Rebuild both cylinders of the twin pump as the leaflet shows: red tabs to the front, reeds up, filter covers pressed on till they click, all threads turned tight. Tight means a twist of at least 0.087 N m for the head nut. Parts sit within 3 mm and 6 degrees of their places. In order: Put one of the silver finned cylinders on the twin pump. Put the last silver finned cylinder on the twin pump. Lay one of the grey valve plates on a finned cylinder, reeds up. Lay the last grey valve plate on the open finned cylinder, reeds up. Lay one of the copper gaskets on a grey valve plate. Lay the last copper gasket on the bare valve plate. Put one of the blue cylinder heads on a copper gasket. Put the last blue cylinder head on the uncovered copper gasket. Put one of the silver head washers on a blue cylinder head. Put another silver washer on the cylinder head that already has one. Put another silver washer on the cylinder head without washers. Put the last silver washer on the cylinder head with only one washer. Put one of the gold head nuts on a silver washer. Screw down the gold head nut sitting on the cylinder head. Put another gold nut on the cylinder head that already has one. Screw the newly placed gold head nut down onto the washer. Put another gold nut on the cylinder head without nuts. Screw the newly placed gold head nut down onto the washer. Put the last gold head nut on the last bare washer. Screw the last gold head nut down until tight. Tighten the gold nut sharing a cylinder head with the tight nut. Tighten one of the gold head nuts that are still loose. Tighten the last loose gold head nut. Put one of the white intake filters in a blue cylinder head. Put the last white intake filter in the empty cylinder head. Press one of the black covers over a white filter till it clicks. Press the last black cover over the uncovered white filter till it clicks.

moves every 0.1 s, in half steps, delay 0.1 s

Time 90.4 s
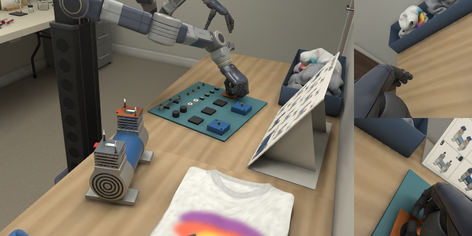C529 R566657573500600500582500443001t517534606i518557608m507543564r490541557l478541552e493580532 L555616674500600500401500515096t515512623i521394624m504394625r487393622l472396602e479619699

R482454473501498498500
R464452443500494500500e478466426
R449458420500492500500m500501500r500502499e465466408
R443462412500492500500e453468405
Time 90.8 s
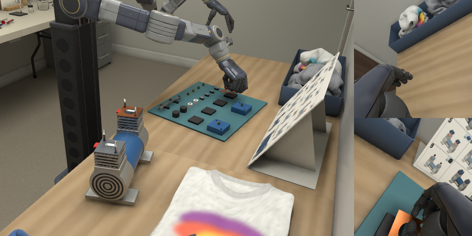C529 R561648564500600500584500445002t517534607i519556608m507544563r490542556l478542551e488574517 L555616674500600500401500515096t515512623i521394624m504394625r487393622l472396602e479619699

R443464412500492500500e445472411
R445466413500492500500e436474415
R445466413499492502500e430474421
R443466410499494502500e425470426
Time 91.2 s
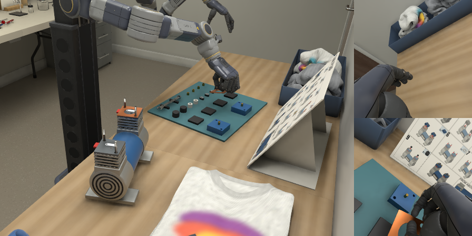C529 R549641545501600500587499450002t517533607i519556608m507545563r490543556l478542551e474568498 L555616674500600500401500515096t515512623i521394624m504394625r487393622l472396602e478619699

R443466412500492500500e416466434
R443466412500492500500e410466441
R445466413500492500500e402470447
R445466413500492500500t501506496i501496498e400472457
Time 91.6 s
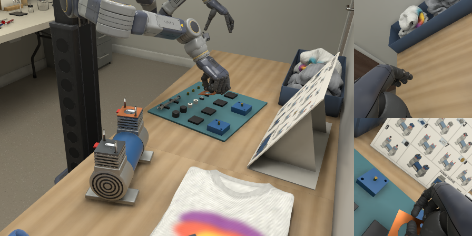C529 R535632523501600500590499456002t518533607i519556608m507545563r490543556l478542551e454560484 L555616674500600500401500515096t515512623i521394624m504394625r487393622l472396602e478619699

R445466413499492502500e399468467
R445466413499494502500e397466475
R444468415502494501500e398470485
R445466413502492501500e400470494
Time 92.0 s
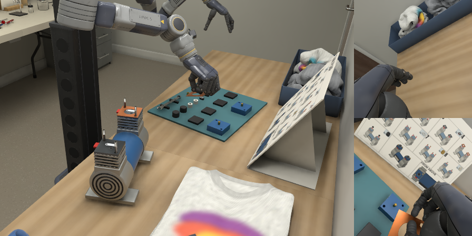C529 R525626507500600500592499460002t518534607i519556608m507545563r490543556l478542551e431554479 L555616674500600500401500515096t515512623i521394624m504394625r487393622l472396602e479619699

R443464412500492500500e404474501
R445464413500492500500e411480507
R444466415500492500500e418488511
R445468413500492500500e424498513
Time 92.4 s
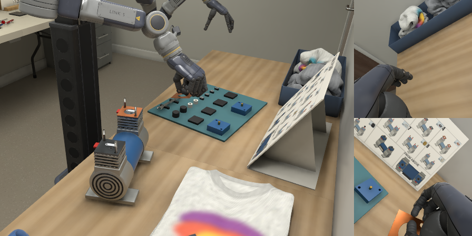C529 R513619487501600500594500466002t518534607i519556608m507545563r490543556l478542551e410549480 L555616674500600500401500515096t515512623i521394624m504394625r487393622l472396602e479619699

R445468413500492500500
R443472412499492502500
R443474412499492502500
R443478412500492500500e460526510
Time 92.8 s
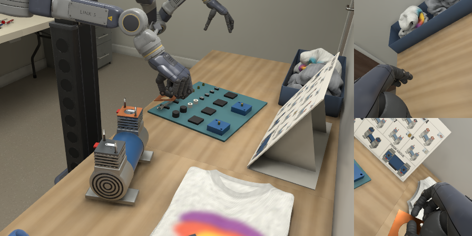C529 R499611466500600500596500472002t518534607i519556608m507545563r490543556l478542551e397553483 L555616674500600500401500515096t515512623i521394624m504394625r487393622l472396602e479619699

R443484410498492499500e469528508
R441488410498492501500e482530504
R441494412499492502500e489532501
R441496410500490500500e501524498
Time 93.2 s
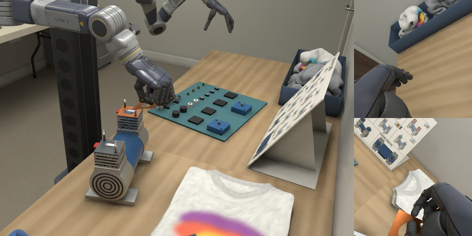C529 R488609448500600500597500477002t518534607i519556608m507545563r490543556l478542551e391560484 L555616674500600500401500515096t515512623i521394624m504394625r487393622l472396602e479619699

R443500410500490500500e510524494
R445500413500492500500e519524491
R452506425499494502500e523514492
R463514445498496501500t501506495i500497499e519512493
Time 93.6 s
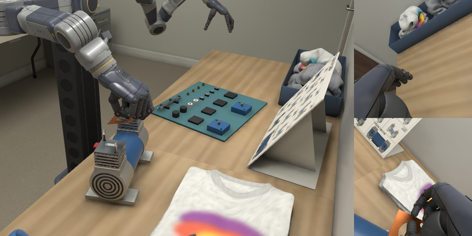C529 R476609428501600501598499483002t518534607i519556608m507545563r490543556l478542551e395564482 L555616674500600500401500515096t515512623i521394624m504394625r487393622l472396602e479619699

R479510470
R490504489
hold
hold
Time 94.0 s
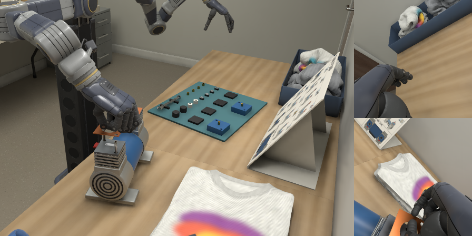C529 R472612422500600500599500484001t518535605i518558609m507545563r490543556l478542551e396566482 L555616674500600500401500515096t515512623i521394624m504394625r487393622l472396602e479619699

Rt500501499i500497499m500500501r500500501l500499501
Rm500499502r500499502l501499502
Ri501496498m500499503r500499503
R499496504l501500502
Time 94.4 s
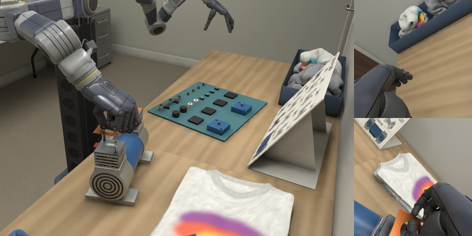C529 R472612422500600500599500484001t518535605i518557609m507545564r490542557l478541552e396566482 L555616674500600500401500515096t515512623i521394624m504394625r487393622l472396602e479619699

hold
Rm500500501l500500501
hold
hold
R499500502502500499500
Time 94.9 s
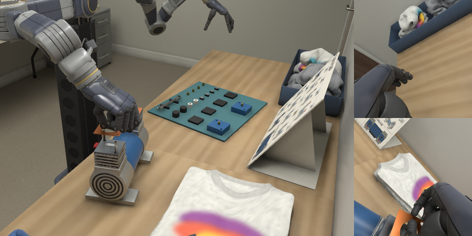C529 R472611423500600500599500484001t518535605i519557609m507544567r490542559l478541554e396566482 L555616674500600500401500515096t515512623i521394624m504394625r487393622l472396602e479619699

R498502501507502498500
R498502501509504498500
R499502502506504500500
R499502502506502500500
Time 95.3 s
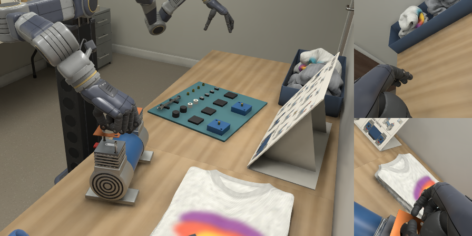C529 R472612423501600505598500482001t518535605i519557609m507544567r490542559l478541554e397566481 L555616674500600500401500515096t515512623i521394624m504394625r487393622l472396602e479619699

R498502501509502498500
R498502501507504498500
R498502501506504500500
R498502501506504500500
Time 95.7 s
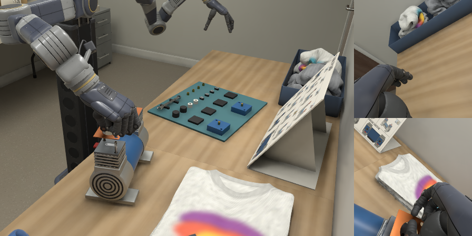C529 R472613423502599511598500480001t518535605i519557609m507544567r490542559l478541554e399567481 L555616674500600500401500515096t515512623i521394624m504394625r487393622l472396602e479619699

R499502502507504498500
R499502502507504498500
R497502503506502500500
hold
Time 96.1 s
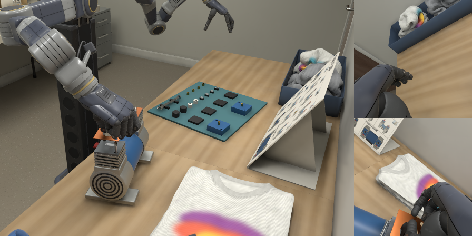C529 R472614423504599516597500477001t518535605i519557609m507544567r490542559l478541554e400568481 L555616674500600500401500515096t515512623i521394624m504394625r487393622l472396602e479619699

hold
R499498502
hold
R499500502
R499502502501502498500
R499506502499504498500
R498508501
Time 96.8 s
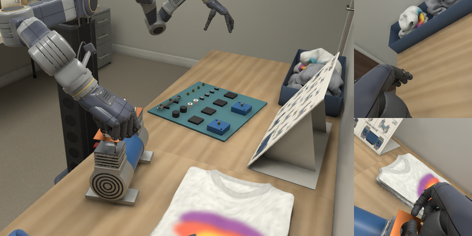C529 R472615423505599516597499476001t518535605i519557609m507544567r490542559l478541554e399569481 L555616674500600500401500515096t515512623i521394624m504394625r487393622l472396602e479619699

R498510501
hold
hold
hold
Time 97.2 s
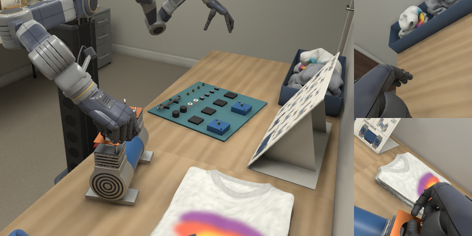C529 R472616423505599515597499476001t518535605i519557609m507544567r490542559l478541554e399570481 L555616674500600500401500515096t515512623i521394624m504394625r487393622l472396602e479619699

R498510501
R498522501
R498526501e502508499
R499522502
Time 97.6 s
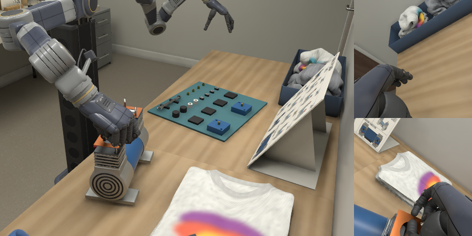C529 R472620423505599515597499476001t518535605i519557609m507544567r490542559l478541554e399572481 L555616674500600500401500515096t515512623i521394624m504394625r487393622l472396602e479619699

R497512503
Ri501496497
R498508501
hold
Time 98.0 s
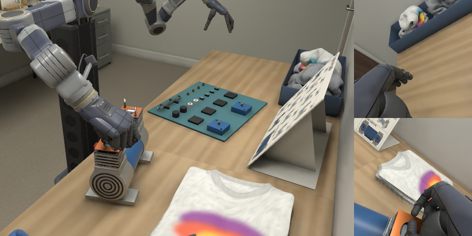C529 R473621423505599515597499476002t518534606i519557608m507545565r490542559l478541554e399572481 L555616674500600500401500515096t515512623i521394624m504394625r487393622l472396602e479619699

R498506501i500495497m499500501r500500499l500500499
R496498501t500503498m499500500
R496490501t500504498i501494497m500500499r500501498l500501498
R498482501
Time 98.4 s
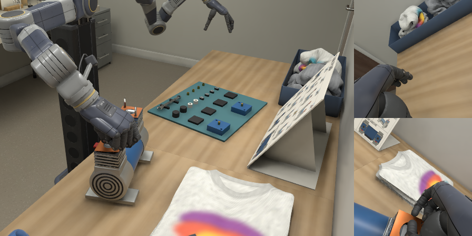C529 R472621423505599515597499476002t517534606i518557608m506545565r490542558l478541553e399572481 L555616674500600500401500515096t515512623i521394624m504394625r487393622l472396602e479619699

R498478501t501503498i501495497m500500498r500501498
R499476504
R499476502
R498478501t501504497
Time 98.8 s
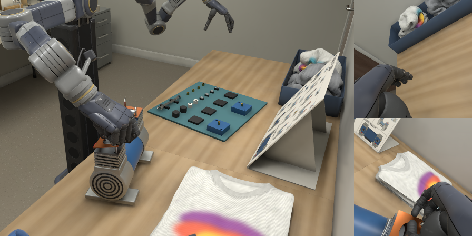C529 R472617423505599515597499476002t518534606i519556608m506545563r490543556l478542551e399570481 L555616674500600500401500515096t515512623i521394624m504394625r487393622l472396602e479619699

R498478501
R499478502
R499480502
R499488502t500505497i501495498
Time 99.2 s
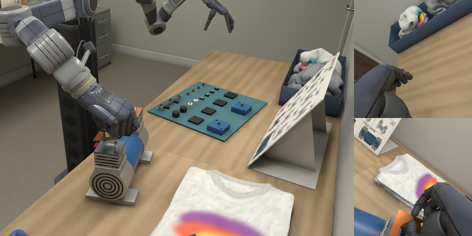C529 R472612423505599515597499476002t518534606i519556607m506545563r490543556l478542551e399568481 L555616674500600500401500515096t515512623i521394624m504394625r487393622l472396602e479619699

R499494502
hold
hold
R498500501501500502500
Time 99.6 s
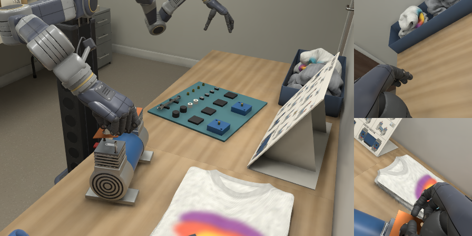C529 R472611423505599515597499476002t517534606i519556608m506545563r490543556l478542551e399568481 L555616674500600500401500515096t515512623i521394624m504394625r487393622l472396602e479619699

R499502502502500507500e509484498
R499502502502500509500e511486497
R499502502502500509500
R499504502502500507500
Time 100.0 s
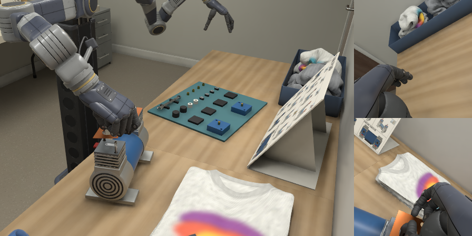C529 R472612423500599517597504475002t517534606i519556608m506545563r490543556l478542551e402565480 L555616674500600500401500515096t515512623i521394624m504394625r487393622l472396602e479619699

R499504502502502507500
R499504502502502509500
R499502502502500509500
R499502502500500506500
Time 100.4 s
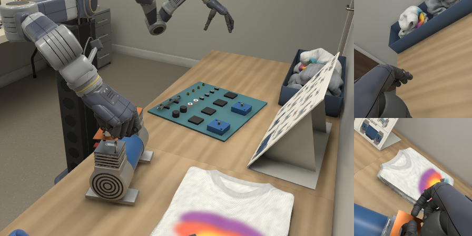C529 R472613423494598519596510475002t517534606i519556608m506545563r490543556l478542551e405564479 L555616674500600500401500515096t515512623i521394624m504394625r487393622l472396602e479619699

R499502502500500506500
hold
hold
hold
